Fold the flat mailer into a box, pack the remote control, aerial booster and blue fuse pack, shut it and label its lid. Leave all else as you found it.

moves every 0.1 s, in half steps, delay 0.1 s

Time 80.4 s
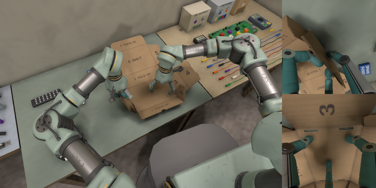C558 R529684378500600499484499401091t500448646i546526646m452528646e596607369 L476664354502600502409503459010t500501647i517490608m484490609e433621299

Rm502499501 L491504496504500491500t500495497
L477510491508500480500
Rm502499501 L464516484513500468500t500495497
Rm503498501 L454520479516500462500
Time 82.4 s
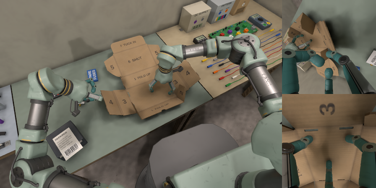C558 R529685378500600499484499401090t500447646i547526646m454527646e596607369 L455654347556579524435560453010t500500647i517491608m484490608e420635268

Rt500500501 L517450521492478475500
Rm507496501 L511464514494486483500
hold
hold
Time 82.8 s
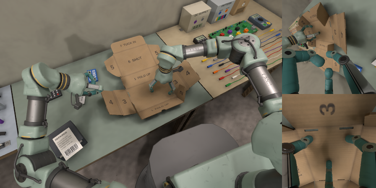C558 R529684378500600499484499401090t500448647i546526646m454527647e596607369 L457646351564571529452566442010t500500647i517491608m484490608e421636272

Ri494502501
hold
Rm508496500
Lt500501500i500500501m500500501
Rm508495500 Lt500512504i503498511m497498511
Lt500537509i517490531m482490531
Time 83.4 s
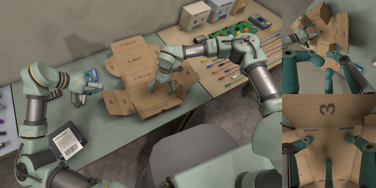C558 R529684378500600499484499401088t500448647i546526646m456526646e596607369 L458645351565571529453567442012t500502647i517490611m483490611e421636272

Ri493502502 Lt500559506i540477538m460477538
Rm505497501 Lt500564497i548472526m451472526
Rt500500499i493502501 Li535480510m464480510
Rm504498501 Lt500527492i520488499m479488499
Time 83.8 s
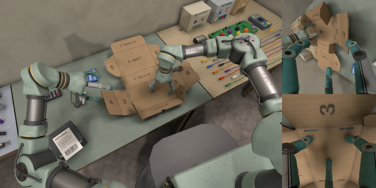C558 R529684378500600499484499401087t500448647i546526647m457525646e596607369 L458645351565571529453567442128t500570651i563464648m437464648e421636272

Rm503498501
Rm503499501 Lt500506498
Rm502499501 L502498502500498500500t500496500i497502500m504502500
Rt500500501 L505498505497496497500t500485500i490506500m511506500
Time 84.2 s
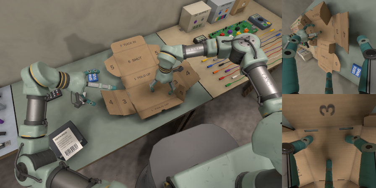C558 R529684378500600499484499401087t500448646i545526647m457525647e596607369 L458645351565571529453567442142t500582647i571459647m429459647e421636272

L509500512494494493500t500487500i490506500m510506500
Rm501500501 L513500524486490485500t500491499i491505499m509505499
L518502535481486478500t500495499i491505499m509505499
L522502544475482473500t500496500i491505500m510506500
